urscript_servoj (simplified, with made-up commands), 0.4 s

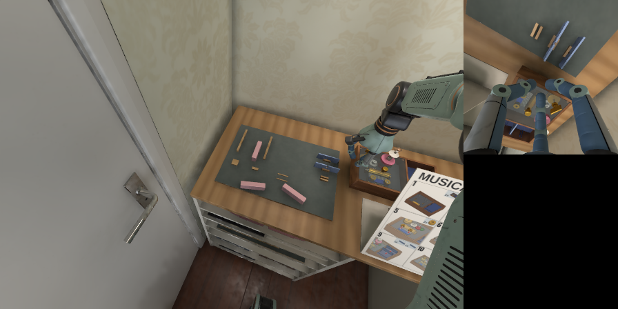R joints 2 37 83 0 53 -2, 562 -20 109, -1 0 -100, 100 0 -1, 18, tips 0 -17 147, 15 9 146, -15 9 146. Torso joints 279. Base. Camera 40 236 699, 54 20 -82, 36 -93 0
servoj([0.0348, 0.6531, 1.4441, 0.0031, 0.9164, -0.0368])
rq_move(222)
set_thumb([0.000, -0.017, 0.147])
set_index([0.015, 0.009, 0.146])
set_middle([-0.015, 0.009, 0.146])
set_torso([0.279])
set_base([0.000, 0.000, 0.0000])

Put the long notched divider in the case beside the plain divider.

servoj([-0.0878, 0.6670, 1.4852, -0.0139, 0.8535, 0.0961])
set_index([0.015, 0.009, 0.147])
set_middle([-0.015, 0.009, 0.147])
